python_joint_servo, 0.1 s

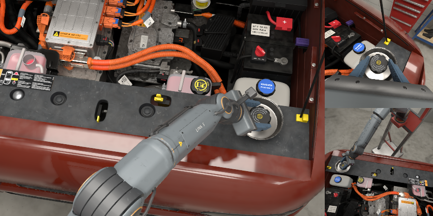R joints -14 53 74 -57 25 -102, 911 113 59, 65 -20 -73, -30 -95 0, 71. Torso joints 665. Camera 405 -62 1201, 22 31 -93, 81 -59 -1
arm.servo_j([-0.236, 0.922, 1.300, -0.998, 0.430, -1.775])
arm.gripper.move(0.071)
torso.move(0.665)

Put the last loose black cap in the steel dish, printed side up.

arm.servo_j([-0.235, 0.941, 1.291, -1.019, 0.423, -1.754])
arm.gripper.move(0.061)
